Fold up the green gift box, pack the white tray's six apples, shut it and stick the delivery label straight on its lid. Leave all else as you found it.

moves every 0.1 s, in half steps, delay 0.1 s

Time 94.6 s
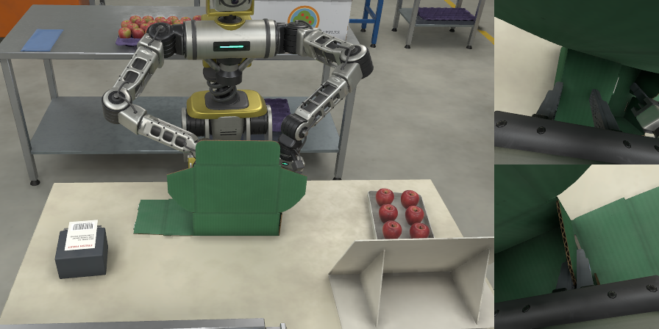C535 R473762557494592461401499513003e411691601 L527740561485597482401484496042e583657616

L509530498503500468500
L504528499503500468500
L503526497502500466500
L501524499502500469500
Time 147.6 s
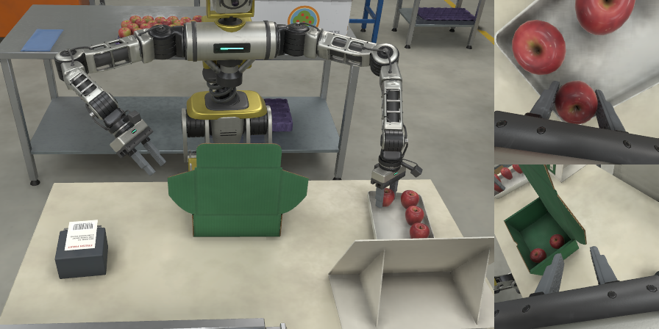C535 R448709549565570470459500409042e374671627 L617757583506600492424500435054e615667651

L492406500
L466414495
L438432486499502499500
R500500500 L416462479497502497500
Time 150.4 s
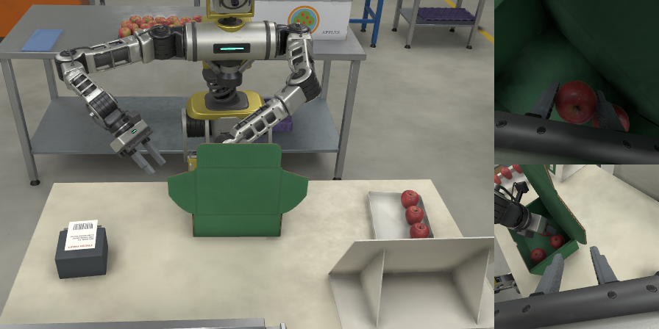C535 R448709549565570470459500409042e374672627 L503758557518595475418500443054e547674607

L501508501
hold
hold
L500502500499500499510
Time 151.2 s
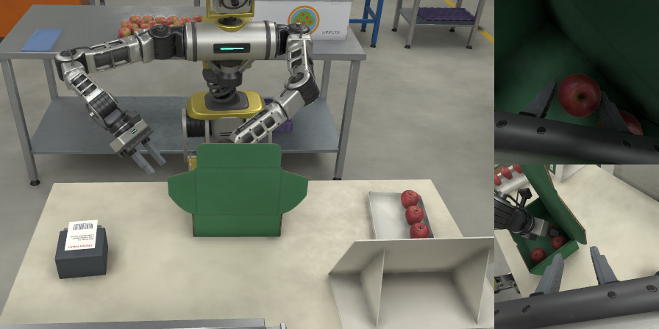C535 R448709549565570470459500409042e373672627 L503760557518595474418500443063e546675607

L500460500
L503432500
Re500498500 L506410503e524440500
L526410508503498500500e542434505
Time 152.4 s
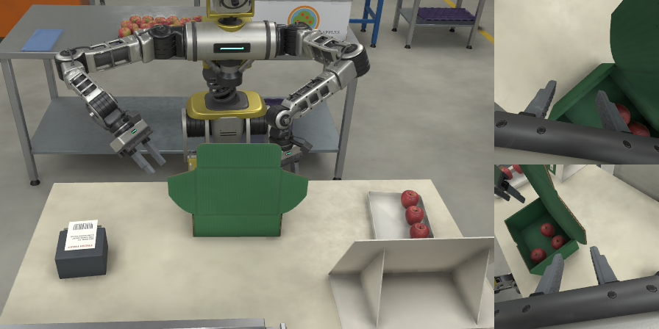C535 R448709549565570470459500409042e373671627 L542735566513598482422499437063e587656619

L604500519504496502500e570502553
L608502513503496500500e561504553
L610506506499496499500e551502551
L609508498496498496500
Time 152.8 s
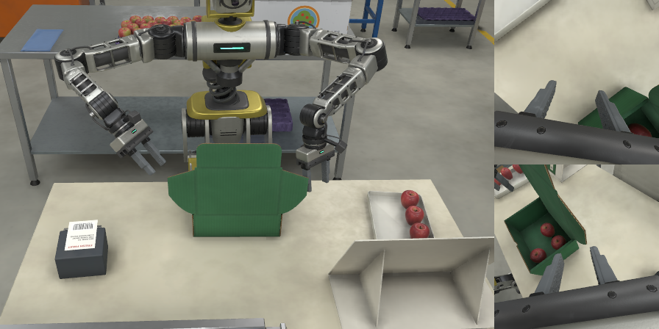C535 R448710549565570470459500409042e373671627 L566735569513598484424499435063e601656631

L607510493495500494500
L608512488493500493503
L608512488493500493500e527508535
L608512488492500494500e523508531
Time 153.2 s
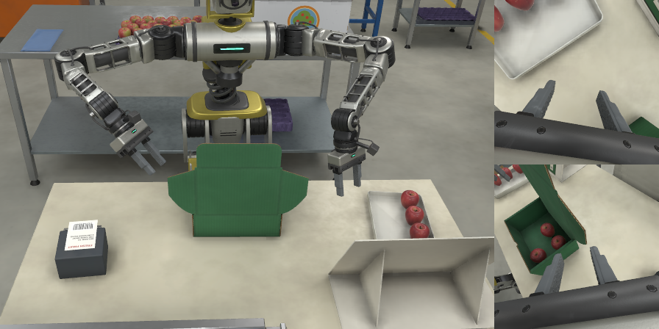C535 R448709549565570470459500409042e373671627 L589738567518596480424500435066e608659639

L607510487492500494500e518510526
L608512488493500493500e514512522
L608512488492500491500
L608512488490498492500
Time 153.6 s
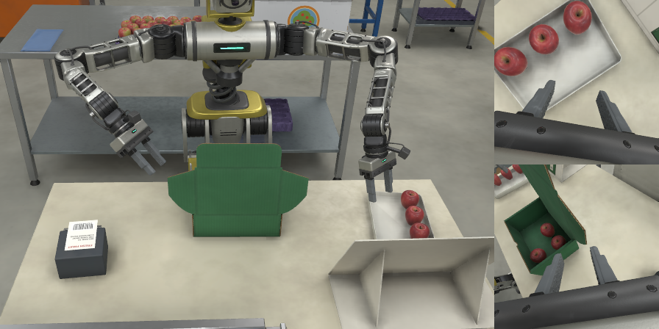C535 R448709549565570470459500409042e373671627 L613740564522594474424500435066e611661644

L607510487492498494500
L597510488493500493500
L575508491495500494500
L547504495496500496500
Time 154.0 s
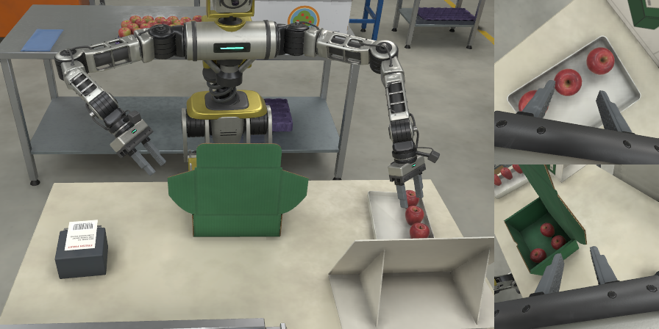C535 R448709549565570470459500409042e373671627 L634743562526592470425500434066e612666645

L519500497
hold
hold
hold
L500520497e496502493
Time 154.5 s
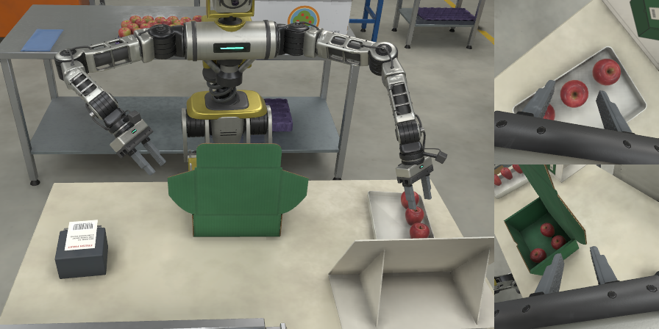C535 R448709549565570470459500409042e373671627 L636743562527591469424500434066e612666645

L500540497e491514484
L501556499e489524485
L501562499e487528482
L500556500
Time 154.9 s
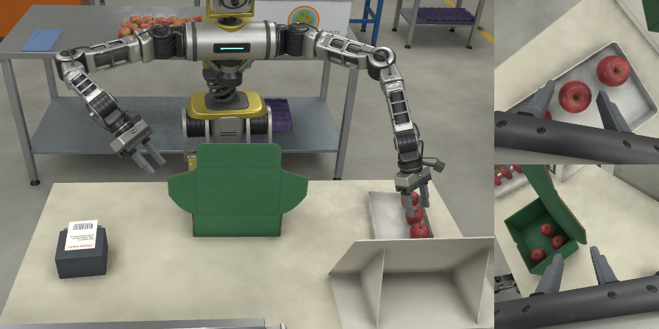C535 R448709549565570470459500409042e373671627 L636755561527591469424500434066e610671641

L499544499
L500524500
hold
L499508501
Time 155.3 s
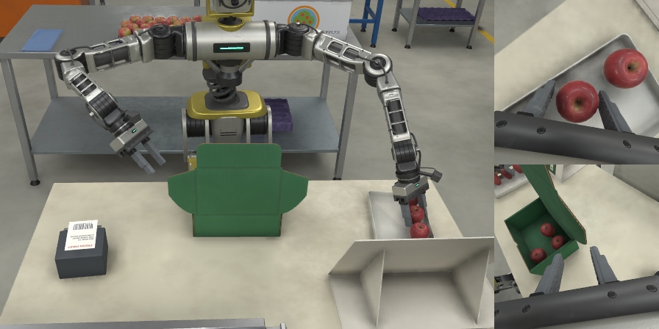C535 R448709549565570470459500409042e373671627 L636759561528591468425501434066e608674640

L499508501499500501494
hold
L497508500500500503494
hold
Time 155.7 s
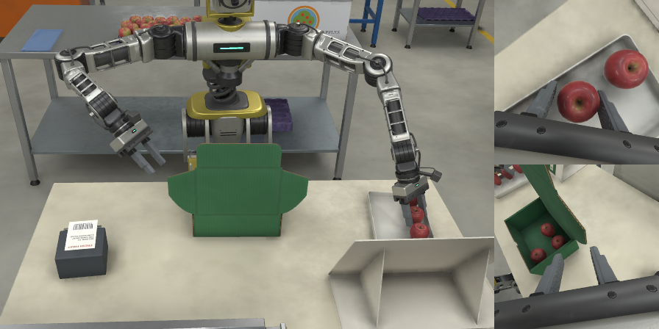C535 R448709549565570470459500409042e374671627 L637759561529590468425501434054e608674640

L496508501501502504494
hold
L497506500500500503500
L497506500
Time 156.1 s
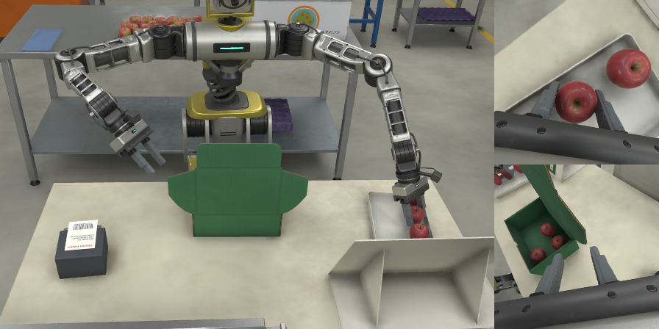C535 R448709549565570470459500409042e373671627 L637759561528591468424500434053e608674640

L497506500501500501494
hold
hold
hold
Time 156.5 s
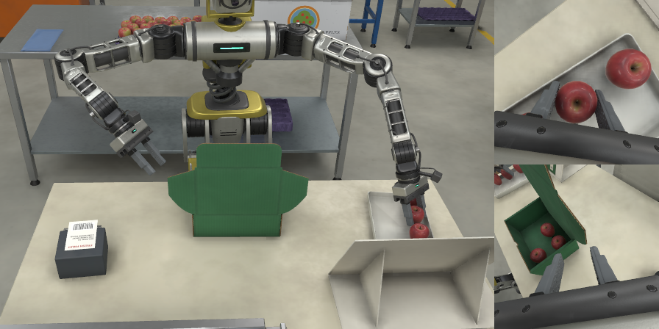C535 R448709549565570470459500409042e374671627 L636759561528591469425501434052e608674640

hold
L497480500
L497452500
L499416501499500501500
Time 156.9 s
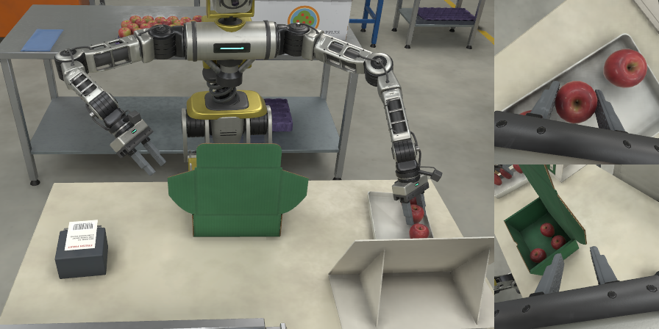C535 R448710549565570470459500409042e373671627 L636754561528591469424500435052e609671641

Re500500500 L490400504e518448529
L462410505503500503500
L432436508507500505500
L407466511507500505500
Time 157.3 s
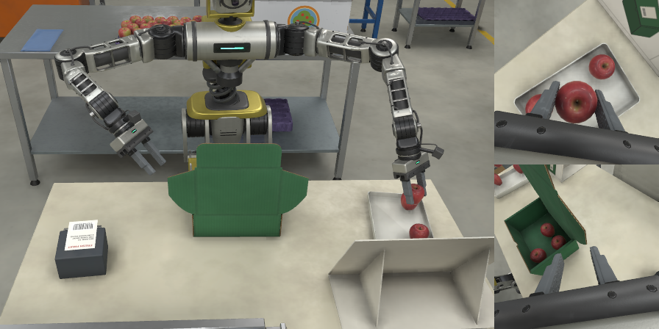C535 R448709549565570470459500409042e373671627 L626735562525592470424500435052e613662647

L395488512508500506500
L389498511510500508500e488484481
L389500511508500509500e487484480
L390500513507500507500e483488472
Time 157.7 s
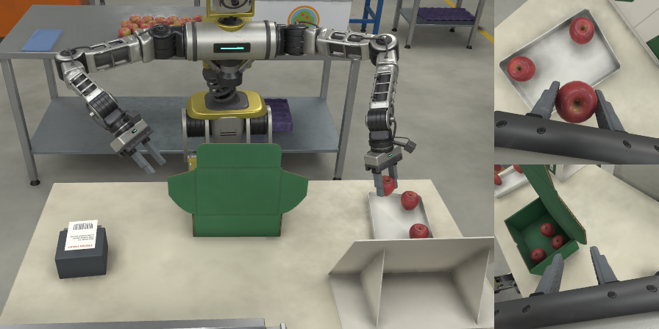C535 R448709549565570470459500409042e374671627 L602734565521595476424500434052e611658644

L389500514510500508500e479490468
L390500513510500508500e476492465
L390500513507500507500e473490465
L390500513507500507500
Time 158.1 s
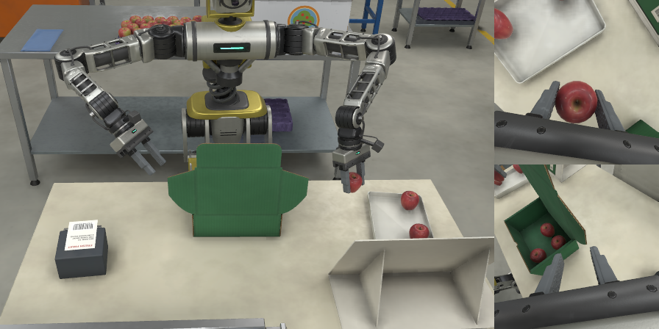C535 R448709549565570470459500409042e374671627 L581735568516597481424500434052e606656637

L389498511508500506500
L388500510508502506500
L390500510505504506500
L390500510505504506500e451496455
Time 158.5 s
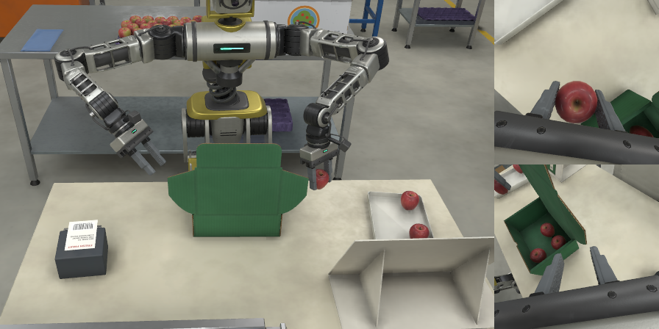C535 R448709549565570470459500409042e374671627 L557734570512598486424500435052e597656627

L391500507504504504500e440492452
L389500506503506503500
L389500506503506503500
L391500507503506503500
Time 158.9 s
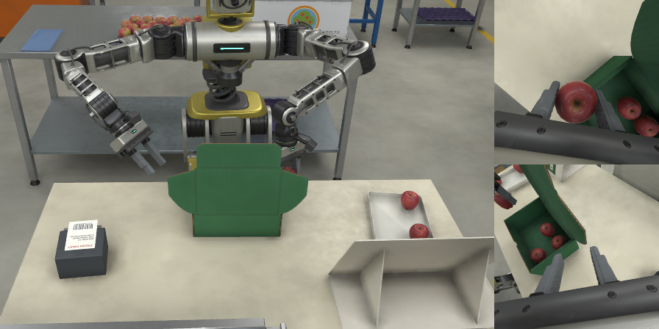C535 R448709549565570470459500409042e373671627 L532734572509599488421500438052e583656617

L392500506503506503500e427502464
L392504506503506503500e421506466
L396514505503506503500e419514470
L418544504503504503500
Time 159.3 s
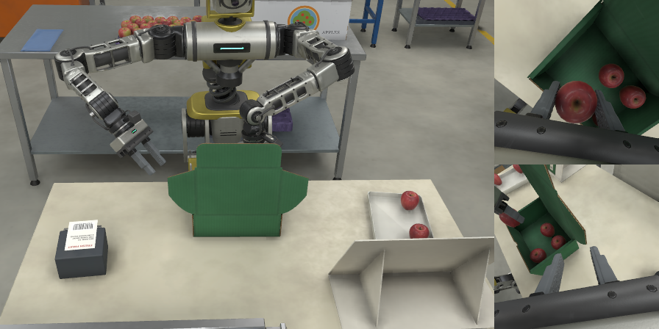C535 R448709549565570470459500409042e374671627 L509736574507599491419501442052e566658610

L443572503
L472590501
L492588500499502501500
L503570500
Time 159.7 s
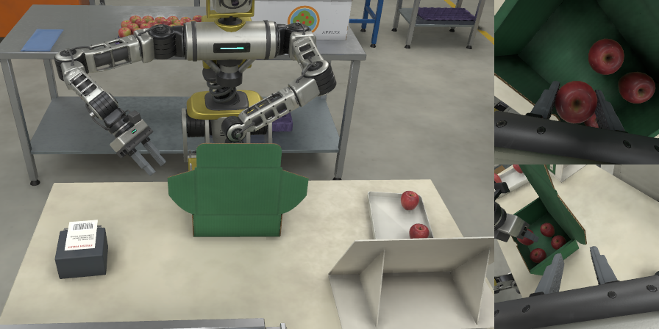C535 R448709549565570470459500409042e374671627 L501755574506599491418500443052e557669607

L503548500e489522499
L501524499e492506500
Le500504500
hold
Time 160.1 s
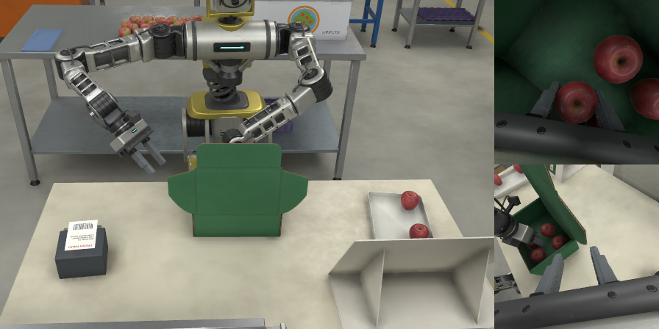C535 R448709549565570470459500409042e374671627 L502759574506599491418500443052e556672607

hold
L500506500500500500510
L500506500500500500509
hold
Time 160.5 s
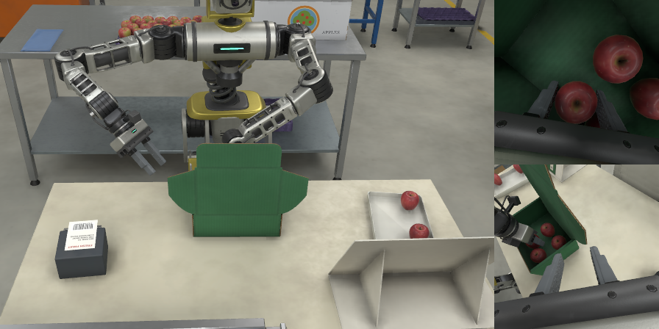C535 R448709549565570470459500409042e373672627 L501760574506599491418500443061e556673607

hold
L501494501
L500472500
L500446500
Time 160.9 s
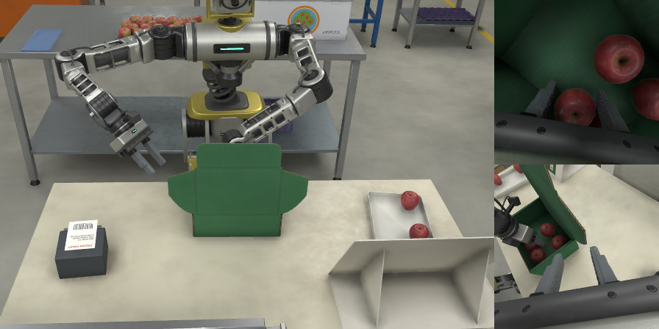C535 R448709549565570470459500409042e373672627 L502758574506599491418500443061e557672607

L504420499
L516406499e527438506
L544416498499498499500
L575440497499496499500
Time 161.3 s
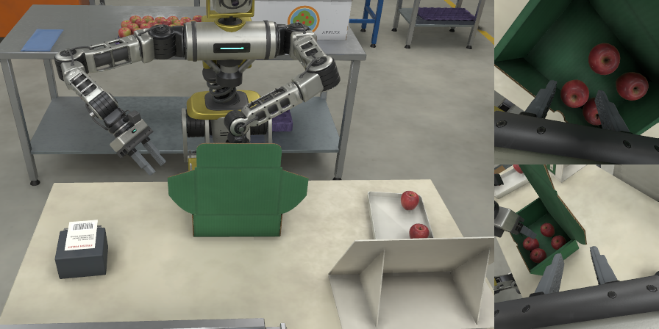C535 R448709549565570470459500409042e373671627 L506740574507599490418500443061e563660609

L596468496499494499500
L608486494497494497500
L611496494497494497500e577488538
L609498493497494497500e572490540
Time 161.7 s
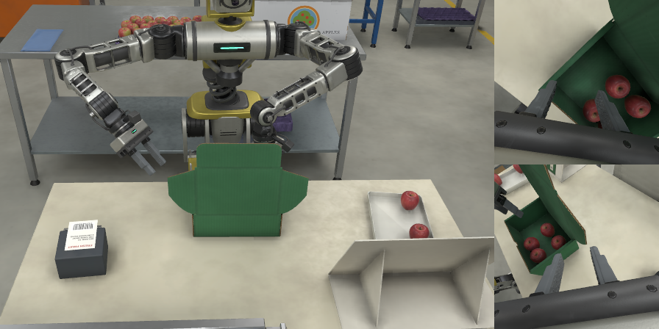C535 R448710549565570470459500409042e374671627 L531735572509599488421499439061e581656616

L609498493497494497500e564492541
L609498493497494497500
L610500490497496497500
L610502484496496496500
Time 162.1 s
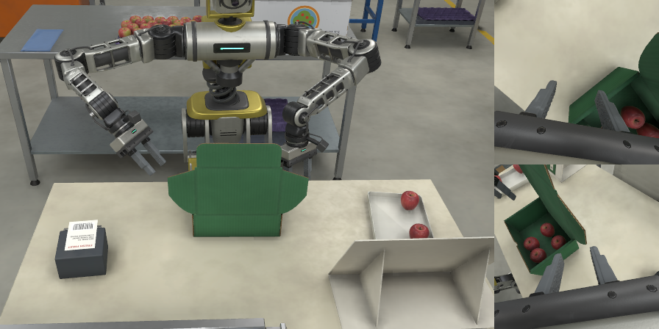C535 R448709549565570470459500409042e373671627 L552735570510599486423499436061e595656625

L609504477493498493500
L608508470492498491500e530504530
L605510464492498491500e521502524
L605510461489500491503e519506521
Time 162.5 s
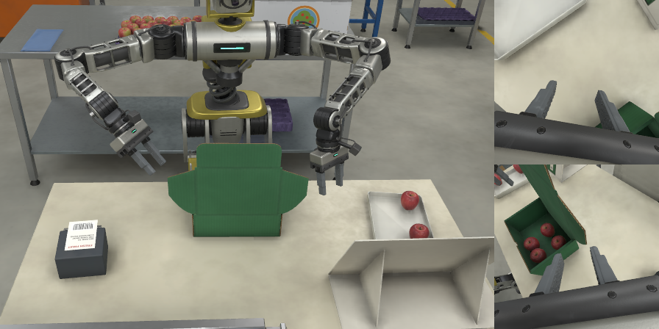C535 R448709549565570470459500409042e373671627 L578736563517597480424500435061e602657632

L604510460489500491500
L604512460489500491500
L604512460488500489500
L604510460488500489500
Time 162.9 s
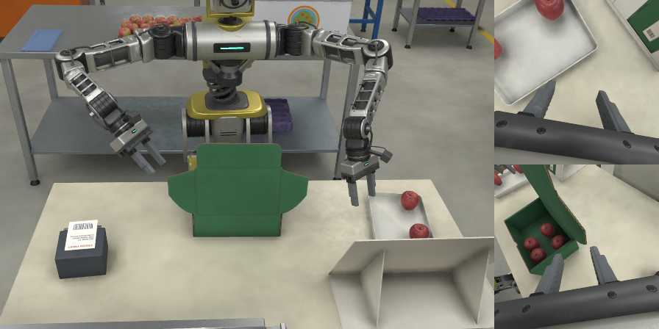C535 R448709549565570470459500409042e373671627 L599739555522594473424500435064e605661635

L604510460489500491500e496516493
L604510460489500491500
R500500500 L601508460488500489500
L597510461489500491500
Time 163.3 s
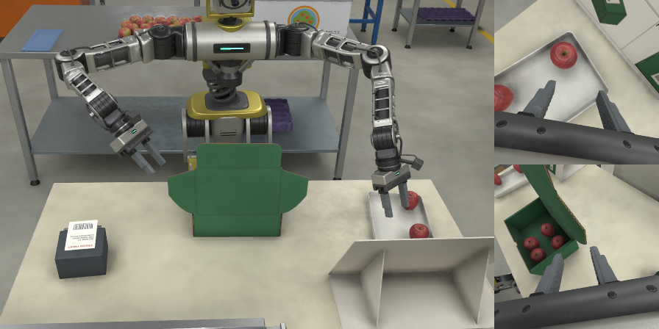C535 R448709549565570470459500409042e373671627 L621741547529590466424500435064e603666633

L581508467490500492500
L558506475492500494500
L530502486
hold
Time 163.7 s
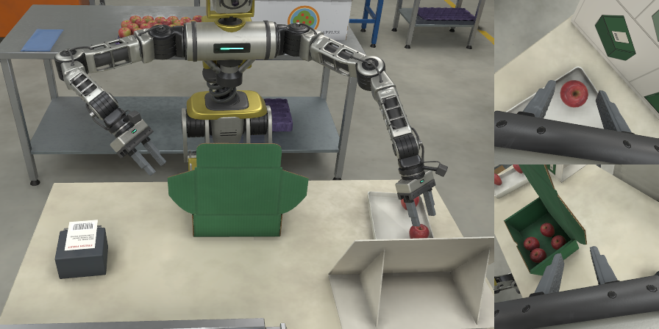C535 R448709549565570470459500409042e373671627 L635742542532586462424500435064e600672629

hold
hold
L499520496
L499542496
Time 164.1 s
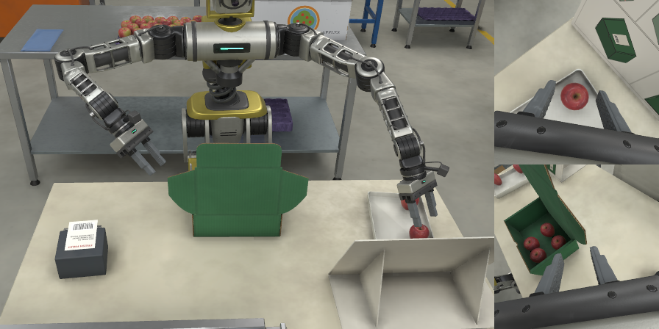C535 R448709549565570470459500409042e373671627 L635744541532586461424500435064e599673628

L497558497
L499562499
L499556499
L500544497
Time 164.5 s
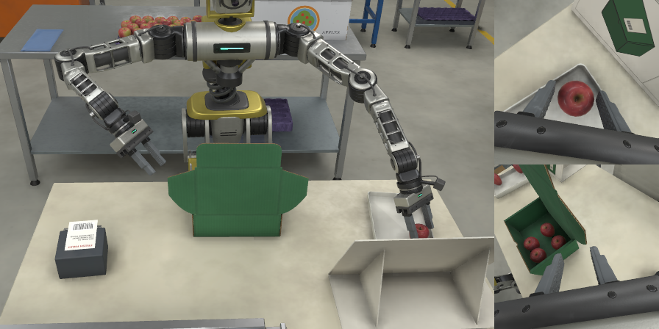C535 R448709549565570470459500409042e373671627 L634757541532586461424499435064e593683625

L500524500
hold
L499504501500500500503
L500504500501500501494
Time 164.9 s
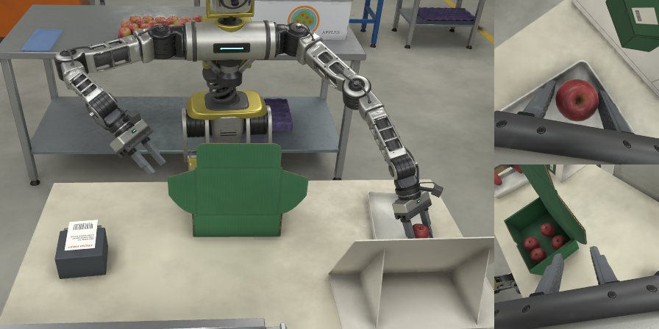C535 R448709549565570470459500409042e373671627 L634759541533586461424500435065e591685624

L500504500501500501500
hold
L500500500500500500494
hold
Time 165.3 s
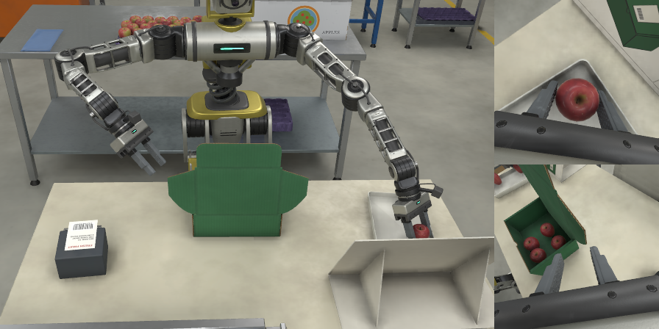C535 R448710549565570470459500409042e373671627 L634760541533586462424500435055e590686623

L500498500500500500494
hold
L500500500500500500494
hold
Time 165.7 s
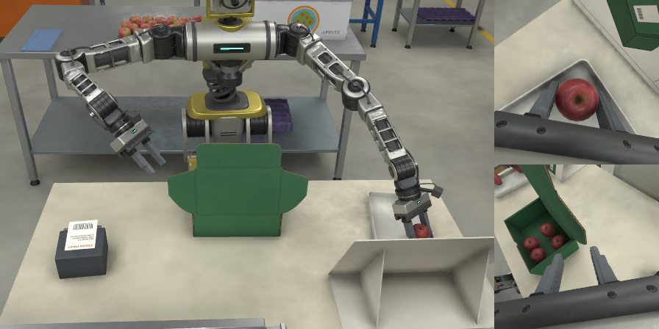C535 R448709549565570470459500409042e373671627 L635759541533586462424500435055e590686623

hold
hold
L500472500
L499442501e540440518
L498414504
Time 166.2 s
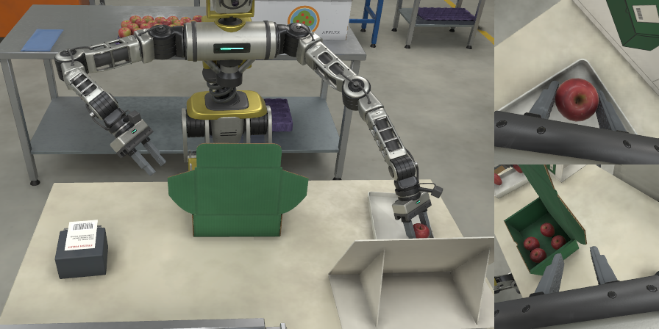C535 R448710549565570470459500409042e373671627 L634756540533586462424500435055e594680625

L490404507501500501500
L462412515504500504500
L433436528507500507500
L410466535510500508500
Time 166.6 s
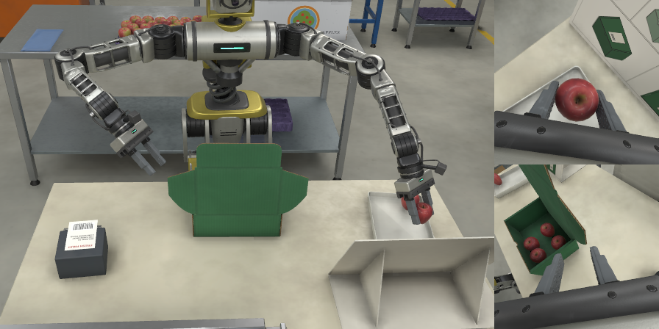C535 R448710549565570470459500409042e373671627 L629737543531588463424500435055e603665632

L398490539511500509500
L393502540512500511500e505476509
L393502543512500511500e500476503
L392500541512500511500e496480498
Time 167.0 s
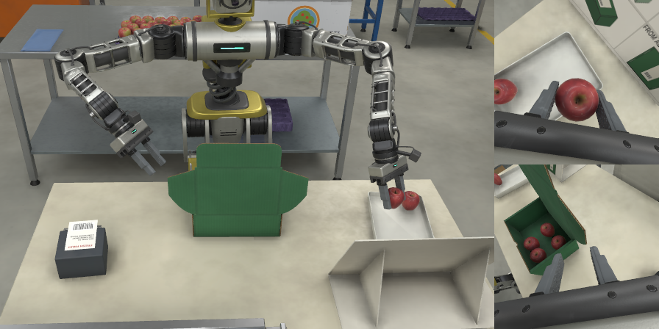C535 R448709549565570470459500409042e373671627 L607734552525592470424500435055e605659635

L392502541511500509500e492486491
L390502540511500509500
L392500541512500511500
L392500538512500511500
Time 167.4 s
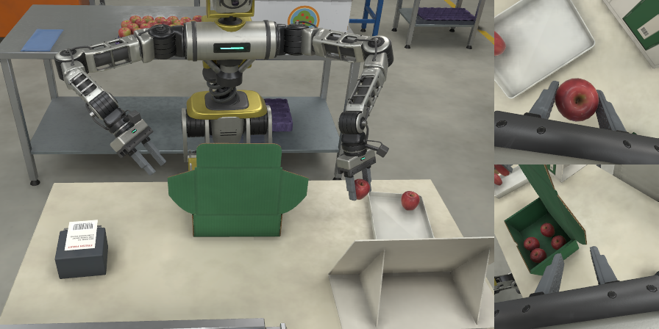C535 R448709549565570470459500409042e373671627 L584734561519595477424500435055e603657633

L392500536511500509500e473488473
L391500526507502507500
L392500512
L390500494500504500500
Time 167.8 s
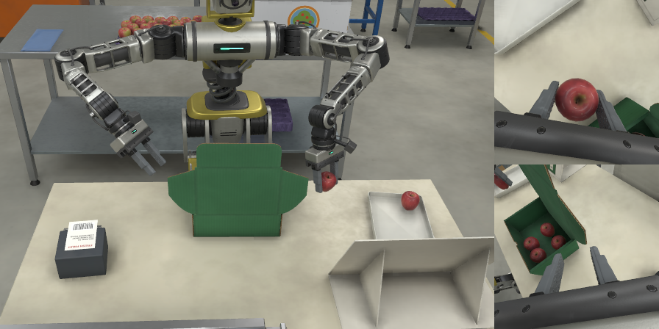C535 R448710549565570470459500409042e373671627 L561734567514598483424500435055e596655626

L392500482497504497500e428498444
L394500472493504495500e418496445
L397500467492506494500
L400502467492506494500
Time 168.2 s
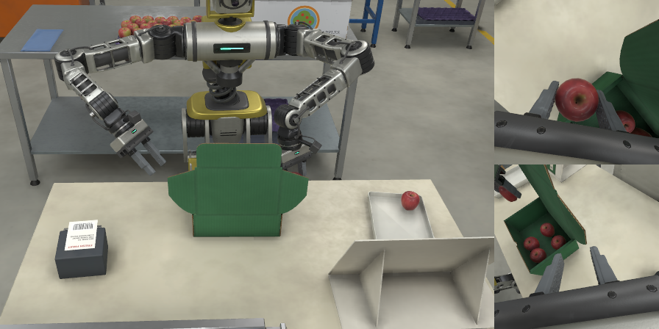C535 R448709549565570470459500409042e373671627 L537734563516597480422500438055e579655615

L408512470492504494500
L439540480
L469572490496502498500e458542484
L492590497e476546492
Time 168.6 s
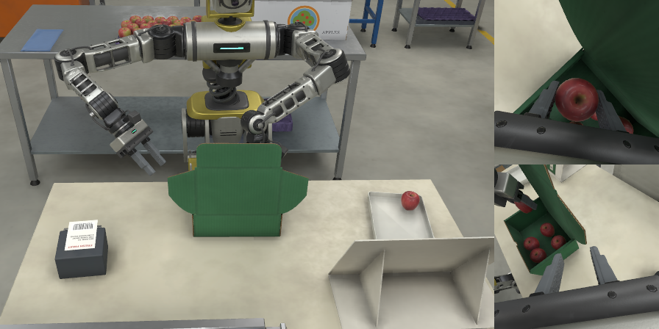C535 R448710549565570470459500409042e373671627 L521740558519595476420501439055e564662609

Re500500500 L499590499e482550495
L500572500e487544498
L500548500e493528501
L500524500
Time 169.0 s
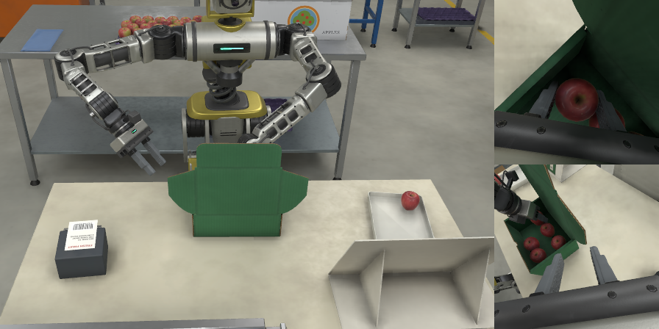C535 R448709549565570470459500409042e373671627 L520758557519595474420499440055e561671608

hold
hold
hold
hold
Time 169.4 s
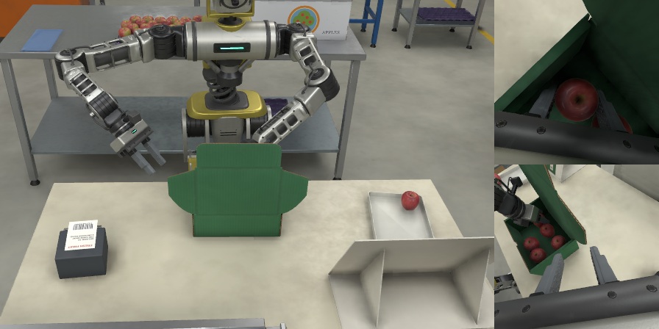C535 R448710549565570470459500409042e373671627 L520760558519595475420500440055e560672608

L501500501500500500510
L500500500500500500509
hold
hold
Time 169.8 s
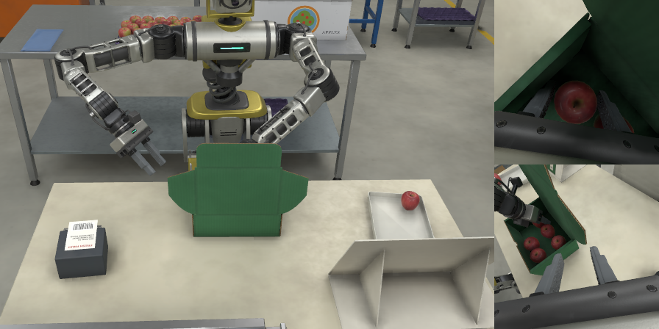C535 R448709549565570470459500409042e373671627 L520760558519595475420500440064e560672608

L500488500
L500462500
L500434500
L501410501e517444504
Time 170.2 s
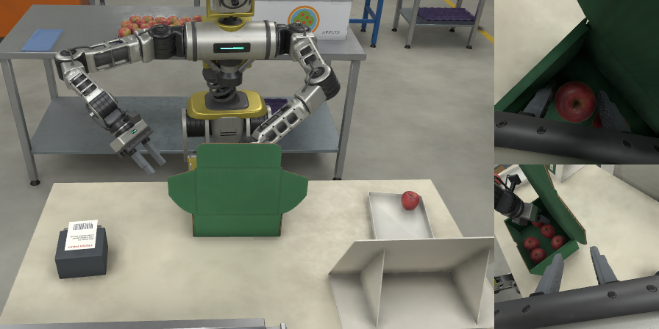C535 R448709549565570470459500409042e373671627 L520752558519595475420500440064e562667608

L511408503e528442510
L531428507501500501500e540454515
L559460511e557470521
L586486517501498501500e572484529
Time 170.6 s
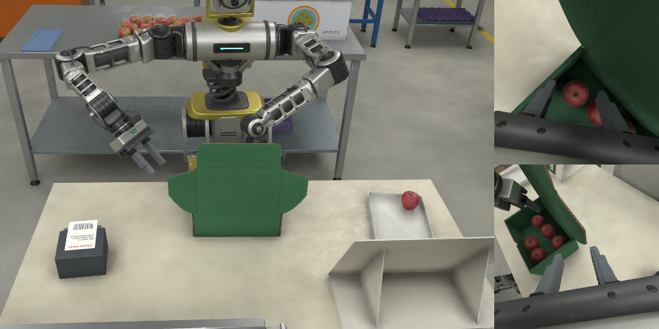C535 R448709549565570470459500409042e373671627 L527737559518595475420500440064e571657611

L602502521503498500500e580488538
L608508524503498500500e580494544
L606508522501498501500e580500549
L606508522503498503500e575504553
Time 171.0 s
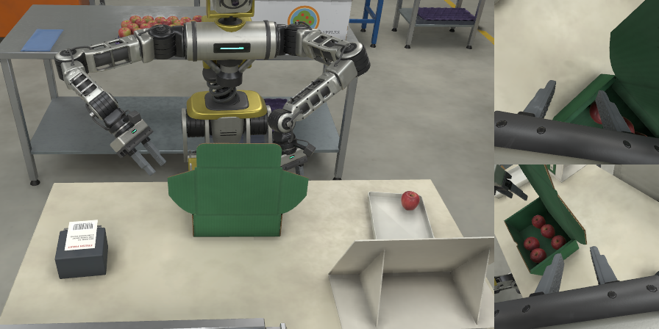C535 R448710549565570470459500409042e373671627 L547737563518595476421500439064e589656621

L606508522e565498554
L608508524503498500500e561500558
L606506522503498500500
L606506522503498500500
